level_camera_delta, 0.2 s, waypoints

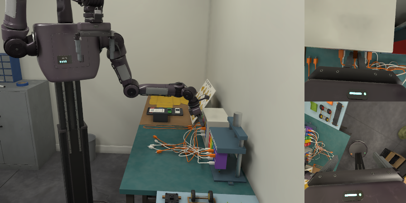R -208 113 935, 0 100 0, -89 0 -45, 110. L 309 578 1428, 41 91 -3, -7 0 -100, 13. Base. Camera 706, 0 29 96, 100 0 0

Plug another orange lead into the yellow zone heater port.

R505501500500500500500 L519499500500499500487
